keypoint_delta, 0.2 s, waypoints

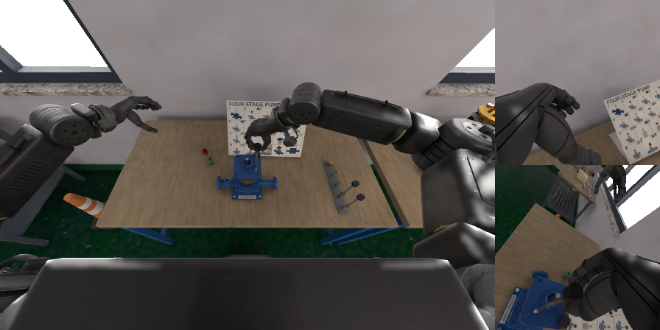R 32 411 333, 0 100 0, -94 0 34, 20, tips 13 23 104, 20 54 106, 5 57 105, -9 35 47, -18 35 43. L -280 346 391, 50 81 30, 0 34 -94, 65, tips 12 0 104, 18 -78 105, 3 -78 105, -11 -79 102, -23 -80 90. Base. Head 0 57. Camera 1590, 0 84 54, 100 0 0

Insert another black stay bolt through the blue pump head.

R512509493484499506511499496t503520493i498489497m500490497r500500500l500500500 L500500500t500500500i500500500m500500500r500500500l500500500 B500500500
